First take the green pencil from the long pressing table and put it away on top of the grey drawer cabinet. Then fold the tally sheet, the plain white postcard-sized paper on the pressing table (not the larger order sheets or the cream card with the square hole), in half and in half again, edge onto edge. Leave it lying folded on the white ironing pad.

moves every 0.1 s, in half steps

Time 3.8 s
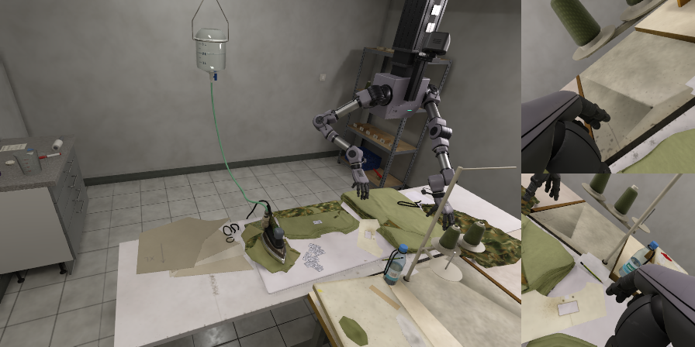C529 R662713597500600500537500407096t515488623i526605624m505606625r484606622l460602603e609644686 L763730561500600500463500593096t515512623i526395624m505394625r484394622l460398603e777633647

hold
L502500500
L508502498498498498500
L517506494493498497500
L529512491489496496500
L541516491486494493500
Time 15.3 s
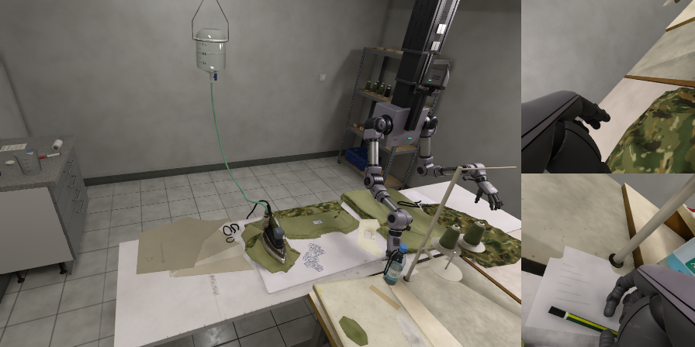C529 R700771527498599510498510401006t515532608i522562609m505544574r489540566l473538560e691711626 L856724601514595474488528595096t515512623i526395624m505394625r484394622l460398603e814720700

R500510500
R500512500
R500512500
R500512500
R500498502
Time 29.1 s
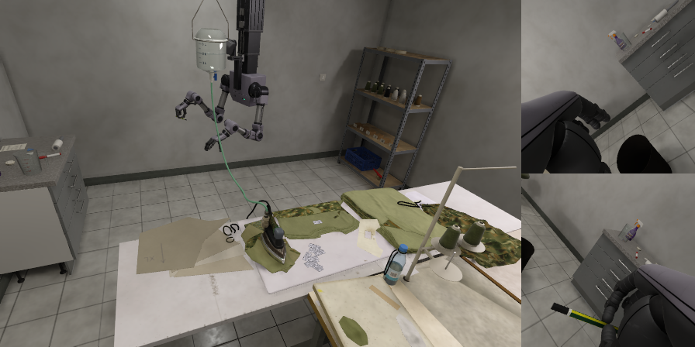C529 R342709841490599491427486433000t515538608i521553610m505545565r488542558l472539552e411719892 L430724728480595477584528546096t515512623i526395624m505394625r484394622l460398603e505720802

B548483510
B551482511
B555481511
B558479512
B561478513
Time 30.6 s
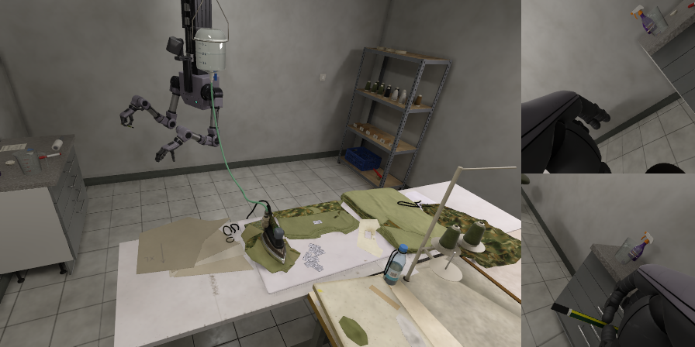C529 R251709772491599490438486423000t515538608i521553610m505545565r488542558l472539552e315719834 L355724673484595475577528558096t515512623i526395624m505394625r484394622l460398603e421720759

B574474515
B573474515
B570475515
B569476515
B567476514
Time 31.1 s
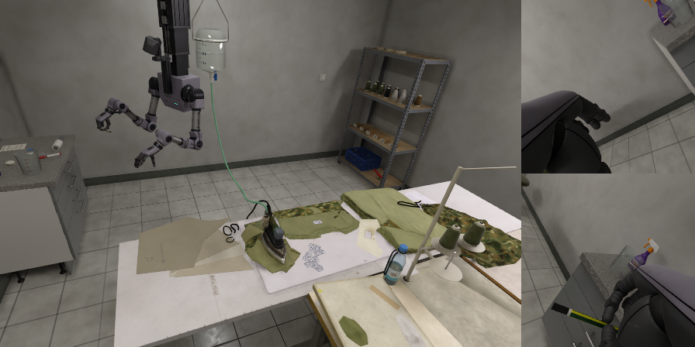C529 R221709743492599489442486419000t515538608i521553610m505545565r488542558l472539552e281719809 L330724650485595474573528562096t515512623i526395624m505394625r484394622l460398603e391720739

B567476514
B565477513
B560479512
B558479512
B555480512
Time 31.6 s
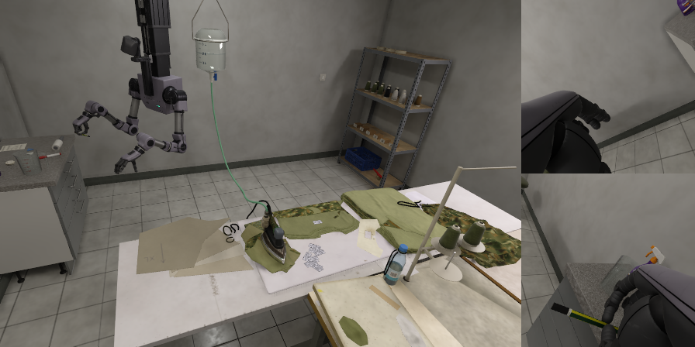C529 R198709719492599489446486417000t515538608i521553610m505545565r488542558l472539552e252719785 L311724631486595473571528565096t515512623i526395624m505394625r484394622l460398603e366720721

B552482511
B548483510
B544484509
B539486508
B536487508
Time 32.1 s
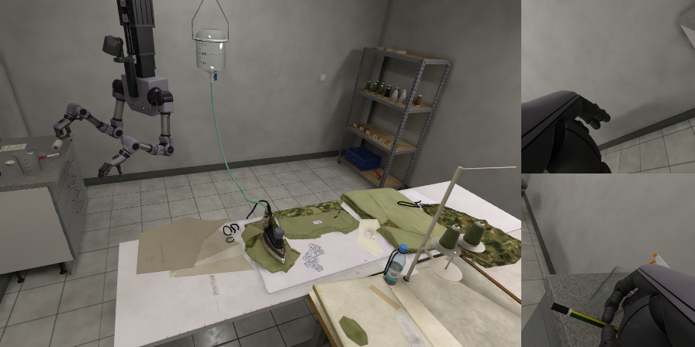C529 R178709696493599488449486415000t515538608i521553610m505545565r488542558l472539552e232719767 L294724613487595473568528568096t515512623i526395624m505394625r484394622l460398603e348720707

B531489507
B527490506
B522492504
B517494503
B513496503
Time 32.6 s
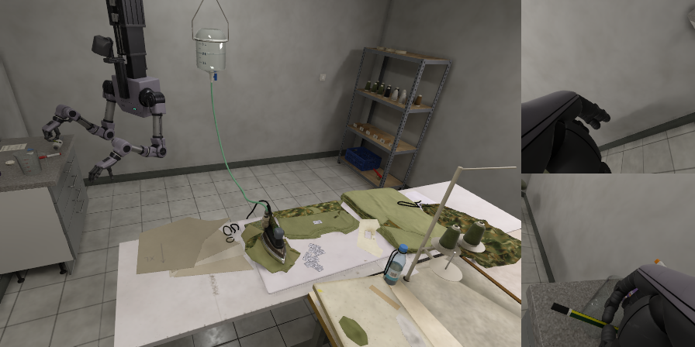C529 R168709685493599488451486414000t515538608i521553610m505545565r488542558l472539552e221719757 L286724603488595473567528569096t515512623i526395624m505394625r484394622l460398603e338720699

B508497502
hold
hold
hold
hold
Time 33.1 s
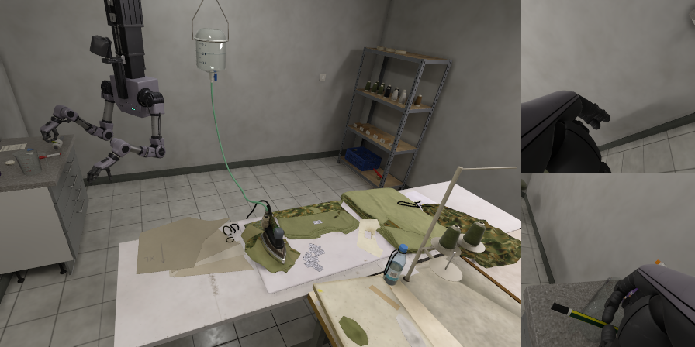C529 R167709683493599488451486414000t515538608i521553610m505545565r488542558l472539552e220719755 L286724602488595473567528569096t515512623i526395624m505394625r484394622l460398603e337720698

hold
hold
hold
R477534505503512497500
R453568511507524494500
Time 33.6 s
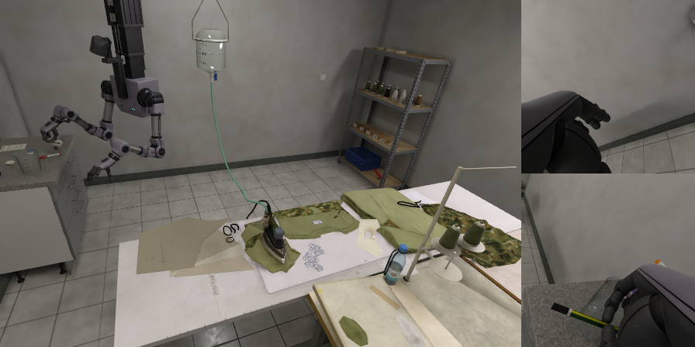C529 R166711683494599489449487415000t515538608i521553610m505545565r488542558l472539552e219719756 L285724602488595472567528569096t515512623i526395624m505394625r484394622l460398603e337720697

R440584516507528494500
R440584516507528494500
R443580513507530494500
R449578511507530494500
R455572510507526494500
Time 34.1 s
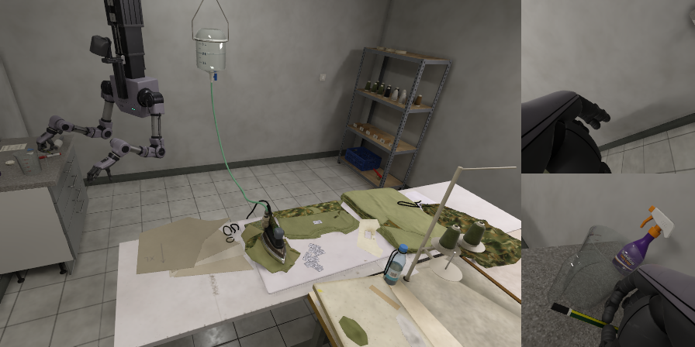C529 R151733687498600497428497431000t515538608i521553610m505545565r488542558l472539552e213720765 L285724602488595473567528569096t515512623i526395624m505394625r484394622l460398603e337720697

R465564508505520497500
R475560506504512499500
R484558504
R493558504
R497556503
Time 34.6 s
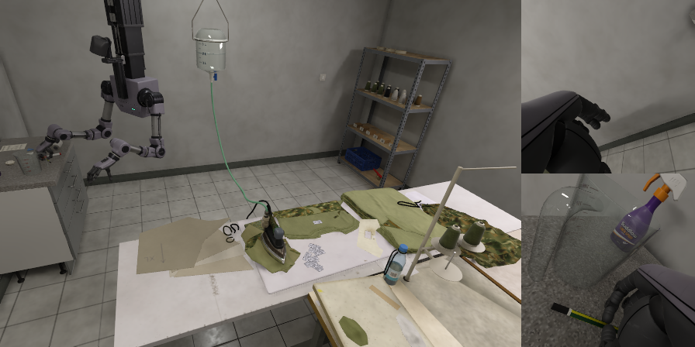C529 R145749689500600501422501438000t515538608i521553610m505545565r488542558l472539552e213720766 L285724602488595473567528569096t515512623i526395624m505394625r484394622l460398603e337720697

R500536500
hold
hold
hold
hold
